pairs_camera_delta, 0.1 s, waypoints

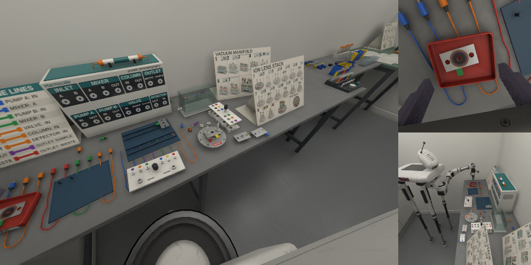R -617 181 364, 0 69 73, 94 -24 23, 89. Base. Camera 504, 0 -70 -71

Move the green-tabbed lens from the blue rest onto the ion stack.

position x=+99 y=-96 z=+42 rotation rx=-0.1 ry=+13.8 rz=+14.2 | base forward=+0 left=+0 turn_left=+0.0
